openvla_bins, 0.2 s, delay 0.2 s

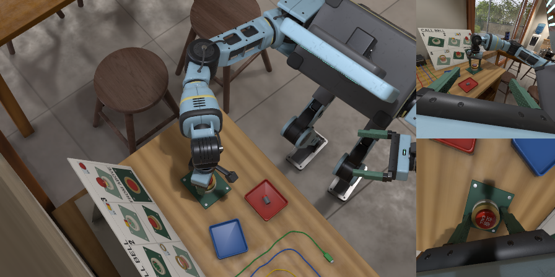R -7 120 1760, 0 43 90, -32 86 -40, 67. L 389 37 1560, -96 -10 27, 24 -83 51, 110. Base. Camera 2481, -1 -43 -90

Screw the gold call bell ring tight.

128 128 129 129 158 192 108 128 128 128 128 128 128 255 128 128 128
